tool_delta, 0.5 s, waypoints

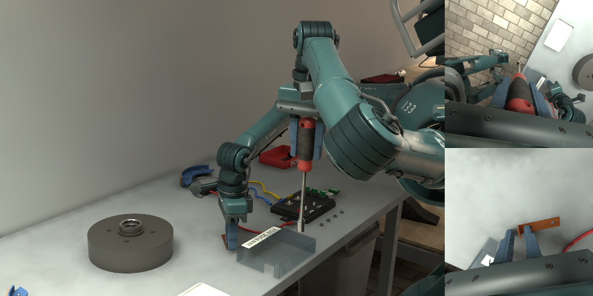R 35 631 1220, 0 100 0, -17 0 98, 20. L 164 341 1030, 0 100 0, -90 0 44, 34. Base. Camera 652, 1 31 95, 100 -2 0

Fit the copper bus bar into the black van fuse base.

R500500502500500500480 L500500500500500500466 B500500500
